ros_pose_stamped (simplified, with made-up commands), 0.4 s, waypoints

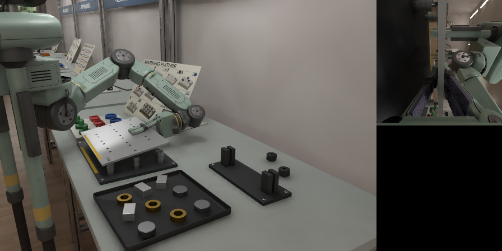R 453 -117 933, -96 25 -11, -11 3 99, 6. Base. Camera -142 -1000 1305, 66 68 -31, 72 -70 0
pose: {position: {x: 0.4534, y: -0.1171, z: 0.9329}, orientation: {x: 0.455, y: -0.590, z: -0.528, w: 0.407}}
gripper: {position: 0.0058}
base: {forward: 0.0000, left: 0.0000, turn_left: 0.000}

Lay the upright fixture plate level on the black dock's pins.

pose: {position: {x: 0.4523, y: -0.1170, z: 0.9276}, orientation: {x: 0.455, y: -0.591, z: -0.527, w: 0.407}}
gripper: {position: 0.0416}
base: {forward: -0.0002, left: 0.0000, turn_left: 0.000}
